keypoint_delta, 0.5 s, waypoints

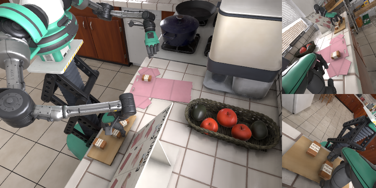R -163 688 441, 10 99 -3, -88 10 47, 65, tips 15 8 124, 24 88 126, 6 88 125, -10 40 66, -22 39 59. L -3 656 911, 0 99 -17, -7 17 98, 18, tips 17 -24 106, 17 -70 108, 6 -43 74, -10 -40 66, -21 -39 60. Base. Camera 723, -6 72 69, 100 8 0

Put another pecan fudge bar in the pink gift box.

R500510499482503512519498492t500512500i500486500m500487500r500500501l501500500 L500500500500502504501500495t500501500i500500500m500500500r501500500l501500501 B500500500
